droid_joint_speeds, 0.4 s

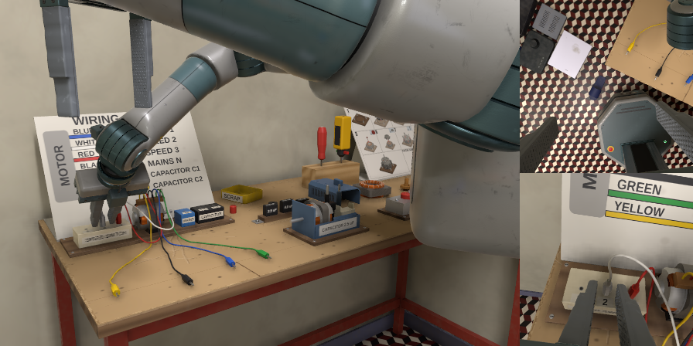R joints 98 8 -124 88 -123 79 -55, 763 -108 863, 58 -40 -71, -56 -83 0, 25. L joints 110 36 -81 113 -67 102 -99, 500 148 1133, 0 0 -100, 0 -100 0, 128. Torso joints 665. Base. Camera 100 611 1174, 37 -90 -22, -92 -38 0

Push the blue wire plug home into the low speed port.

[0.20, 0.14, 0.21, 0.36, 0.33, 0.10, -0.01, 0.81, 0.00, 0.00, 0.00, 0.00, 0.00, 0.00, 0.00, 0.00, 0.000, 0.000, 0.000, 0.000]
